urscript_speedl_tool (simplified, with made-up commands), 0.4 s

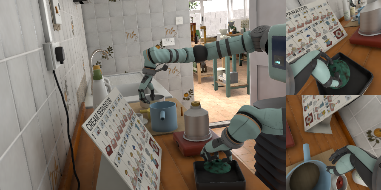R 0 340 1298, 26 96 15, -82 30 -49, 15, tips 13 26 104, 20 53 105, 5 53 105. L 189 438 831, 14 93 34, 95 -3 -31, 18, tips 14 -18 91, 14 -59 92, 5 -38 53. Base. Camera 502, -2 23 97, 100 10 0

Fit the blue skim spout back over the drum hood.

right: speedl(in_tool([0.004, 0.002, 0.016, 0.00, 0.00, 0.00]), a=5)
right: rq_move(206)
right: set_thumb([0.000, 0.000, 0.000])
right: set_index([0.000, 0.000, 0.000])
right: set_middle([0.000, 0.000, 0.000])
left: speedl(in_tool([0.000, 0.000, 0.000, 0.00, 0.00, 0.00]), a=5)
left: rq_move(247)
left: set_thumb([0.000, 0.000, 0.000])
left: set_index([0.000, 0.000, 0.000])
left: set_middle([0.000, 0.000, 0.000])
set_base([0.000, 0.000, 0.000])
